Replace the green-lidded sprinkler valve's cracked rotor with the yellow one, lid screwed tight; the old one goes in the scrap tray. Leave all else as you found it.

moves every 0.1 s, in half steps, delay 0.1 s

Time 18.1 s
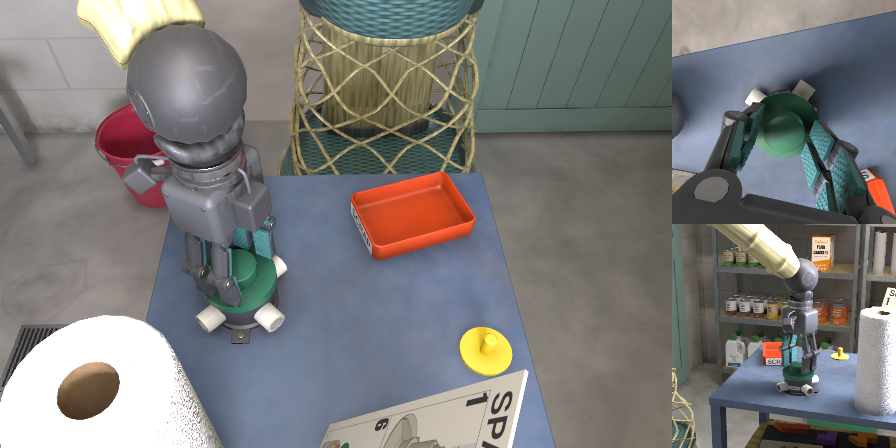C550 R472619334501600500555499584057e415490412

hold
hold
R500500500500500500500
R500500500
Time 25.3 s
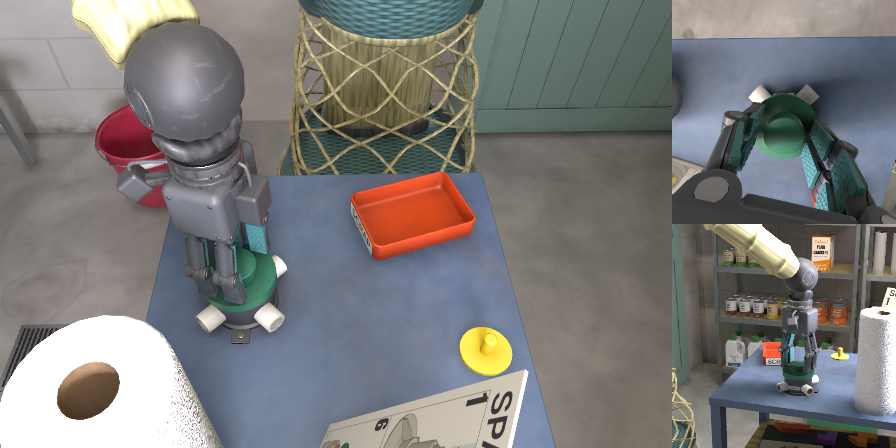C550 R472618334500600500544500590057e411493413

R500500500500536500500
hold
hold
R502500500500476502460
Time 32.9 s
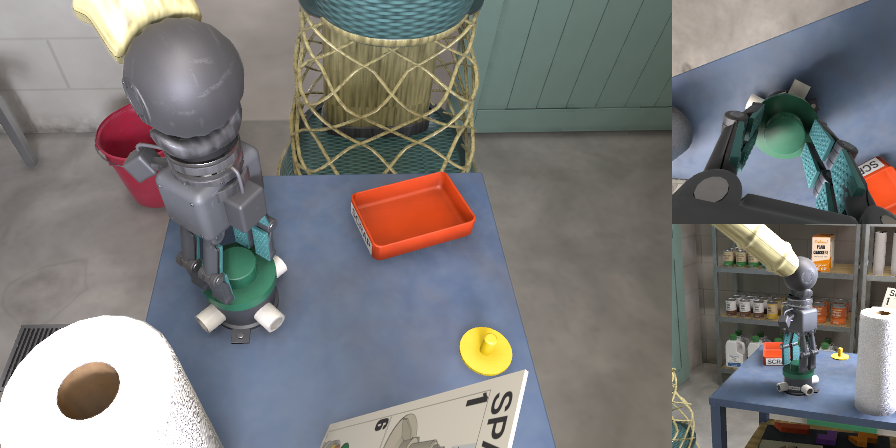C550 R472617334500600500557500582055e413491413

R502500502500454500460
R498502500500424500490
R498502500500400500490
R498500500500392500490
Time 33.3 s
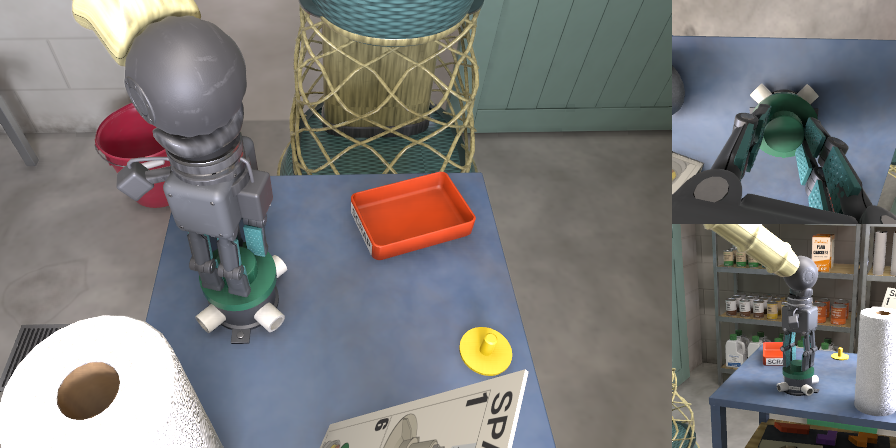C550 R472617334500600500507500600042e406497413

R500500500500392500500
R500500500500392500500
R500500500500392500500
R498500500500394500500
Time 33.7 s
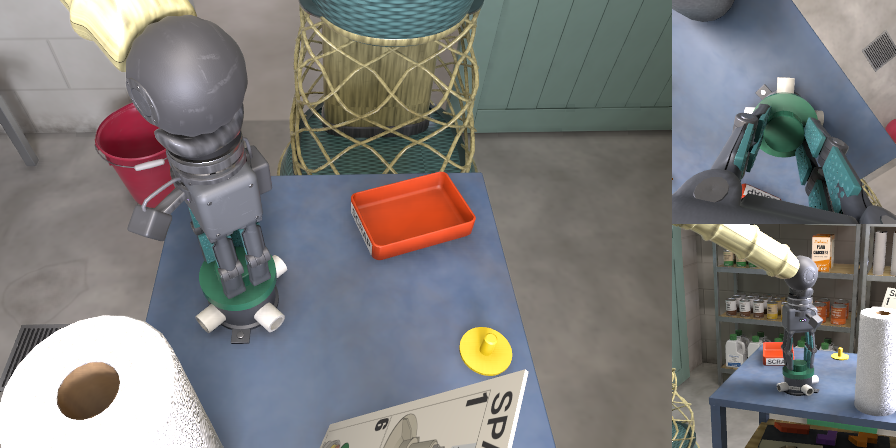C550 R472617334500600500431500573042e399506413

R498500498500394498500
R498500498500394500500
R498500498500396498500
R500500498500398498500
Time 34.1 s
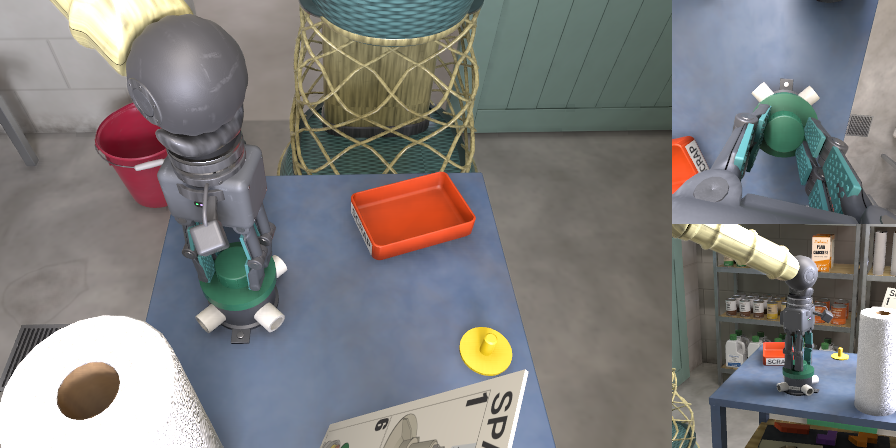C550 R472617334500600500400500501042e394513413

R500500498500398498500
R500500498500398498500
R498500498500398498500
R500500498500398498500
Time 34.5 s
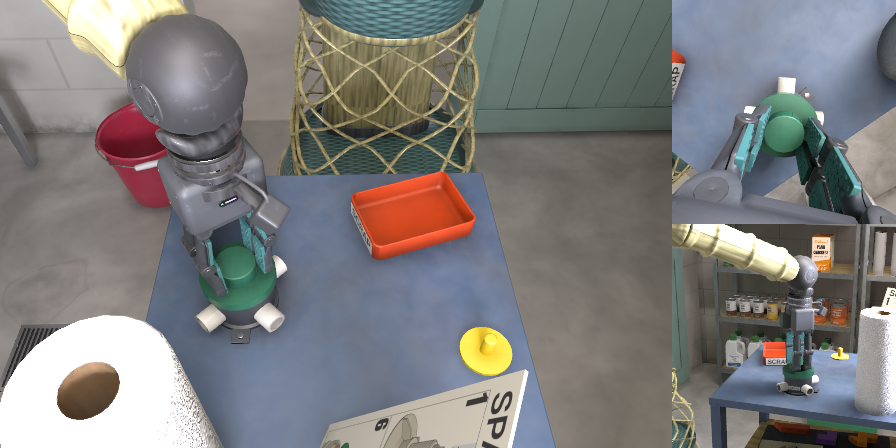C550 R472617334500600500428500430042e391518413

R500500498500398498500
R500500498500398498500
R500500498500398500500
R500500498500398500500e488528500
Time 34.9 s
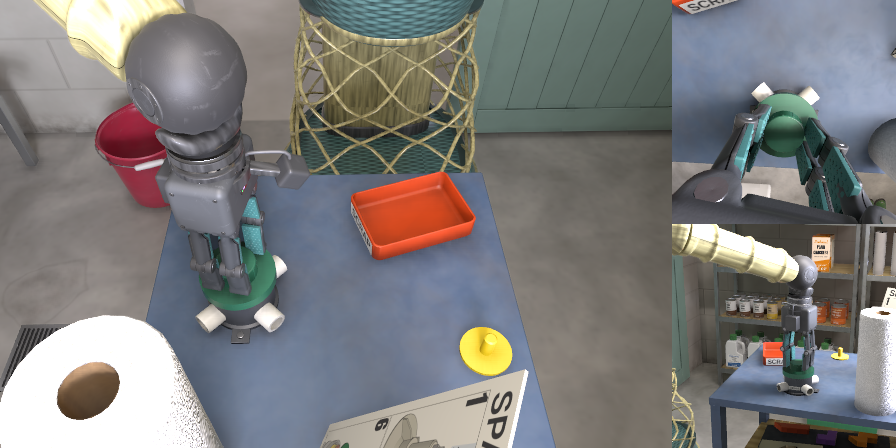C550 R472617334500600500498500400042e388523413

R500500498500400500500
R500500498500400500500
R500498500502398500500
R500498500500398500500
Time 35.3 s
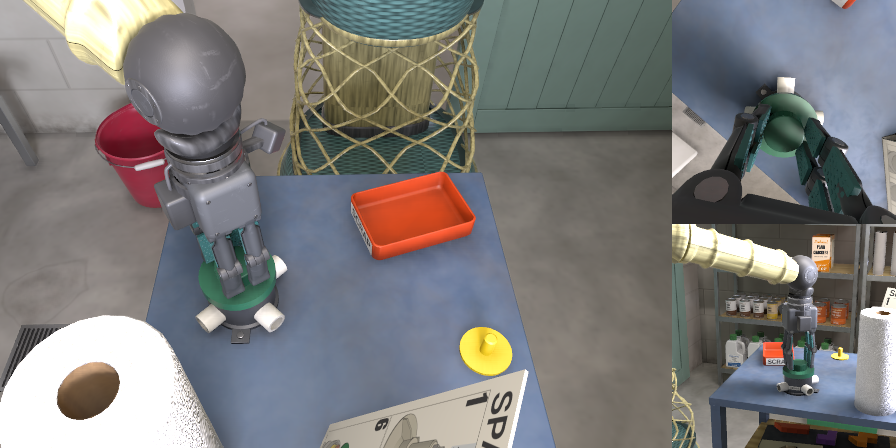C550 R472617334500600500569500427042e386528413

R500498500500398500500
R500496500500398500500
R500496500500398500500
R500496500500398500500
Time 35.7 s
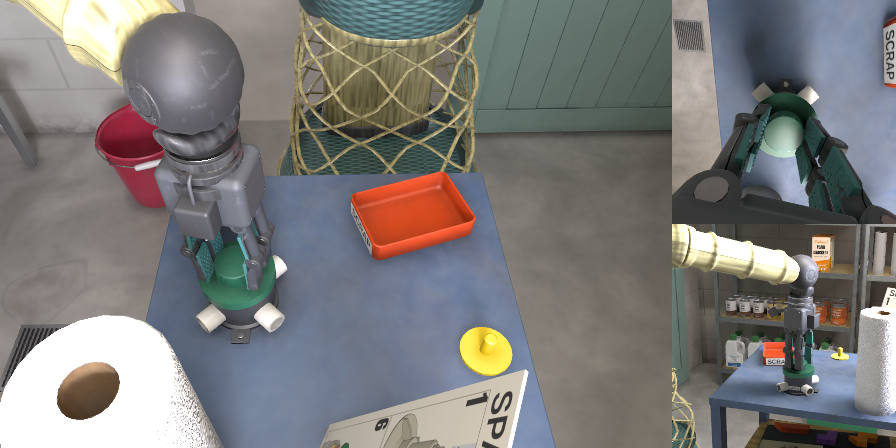C550 R472616334500600500600500497042e385531413

R502496500498400500500
R502496500498416500500
R500496502500434500500e494514500
R502496500500462500500
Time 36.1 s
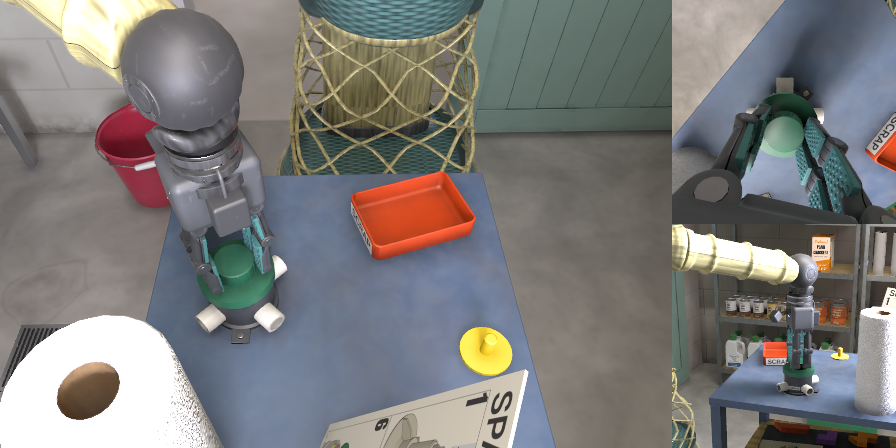C550 R472616334500600500582500558042e384533413

R502498500500486500500
hold
hold
R500500500
hold
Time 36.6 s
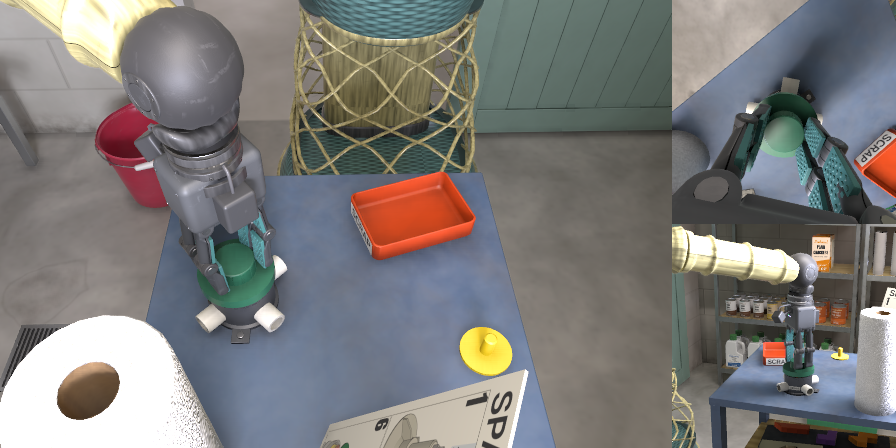C550 R472616334500600500578500563042e384534413

R500496500
R500488500
R502478512500514500500
R503468536500550500500
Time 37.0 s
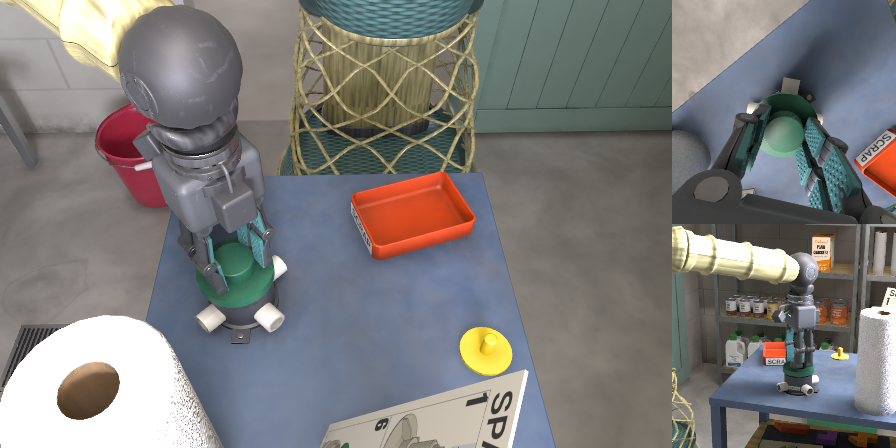C550 R472614334500600500579500561042e383533413

R505466556500578500500
R503478562502586500500
R503492558502588500500
R503500554502590500500
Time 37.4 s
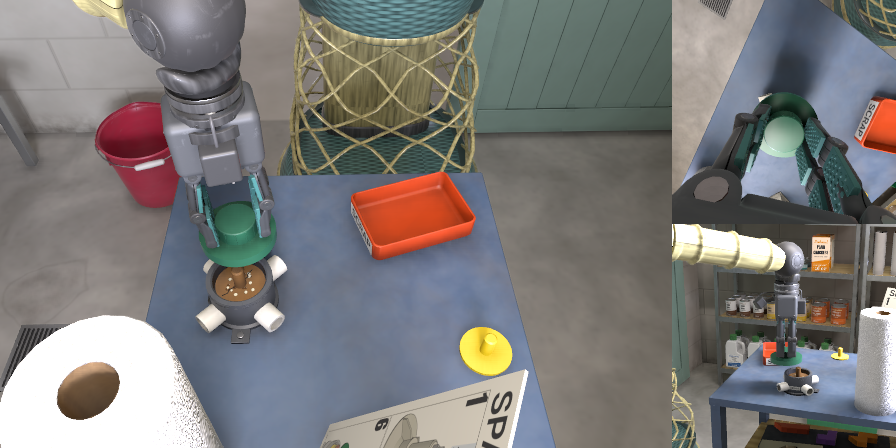C550 R472609346500600500600500509042e379528420

R503500554502592500500
R503502552502594500500e486494522
R505508552500594500500
R503516550500594500500
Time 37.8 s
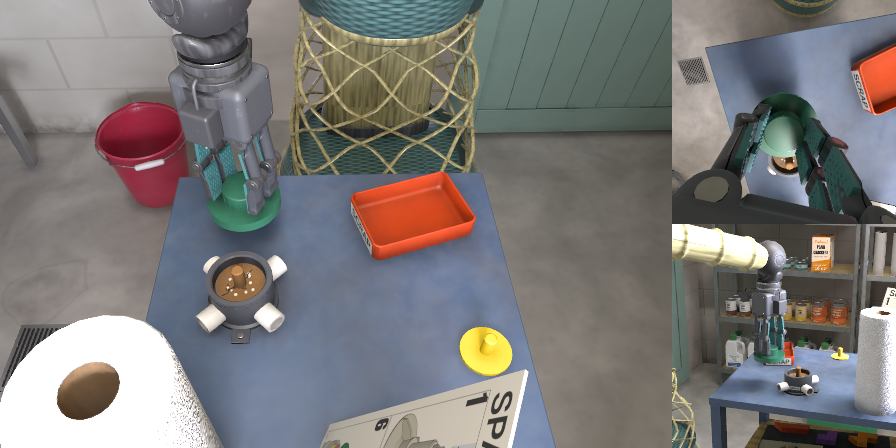C550 R473609357500600500581500442042e376525425

R503528540502594500500e506464512
R505544532502592500500e532424505
R504556520500582500500e546420493
R500564508500570500500e534462483
